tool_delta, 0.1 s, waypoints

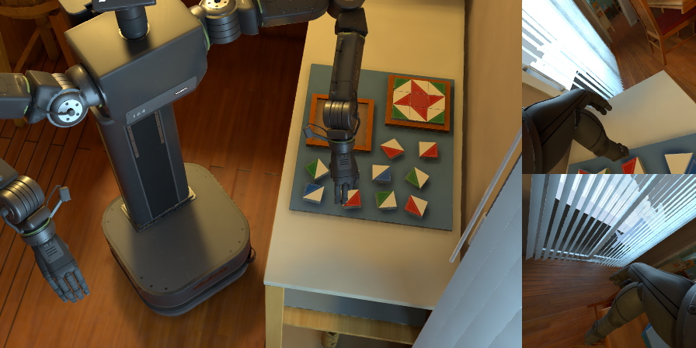R -389 1291 556, 0 100 0, 58 0 -82, 81, tips 13 -10 103, 18 89 104, 3 90 105, -11 90 102, -24 88 86. L 176 1513 882, -1 100 -1, -15 1 99, 63, tips 13 -2 105, 20 -77 106, 5 -77 105, -9 -34 55, -18 -33 50. Base. Camera 1677, -1 85 52, 100 1 0

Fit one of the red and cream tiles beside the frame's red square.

R500500500500500500500 L463533545500499503499t500500500i500500500m500500500r500501500l501500500 B500500499
